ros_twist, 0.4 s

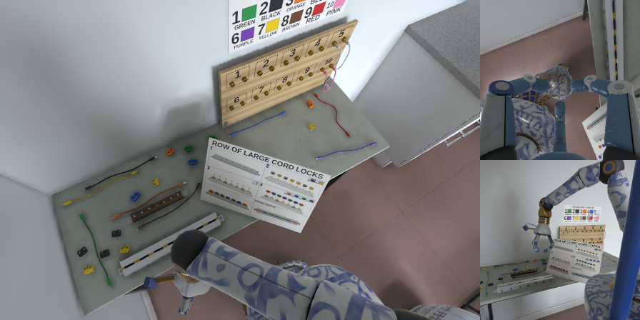R 285 378 301, -21 15 -97, 80 -54 -26, 37, tips 0 -27 133, 23 13 133, -22 13 132. Base. Camera 287 291 1016, 38 -15 -91, -29 -96 4

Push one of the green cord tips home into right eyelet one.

twist: {linear: {x: 0.000, y: 0.000, z: 0.000}, angular: {x: 0.00, y: 0.00, z: 0.00}}
gripper: {position: 0.037}
thumb: {thumb_x: 0.000, thumb_y: 0.000, thumb_z: 0.000}
index: {index_x: 0.000, index_y: 0.000, index_z: 0.000}
middle: {middle_x: 0.000, middle_y: 0.000, middle_z: 0.000}
cmd_vel: {linear: {x: 0.055, y: 0.144}, angular: {z: 0.005}}
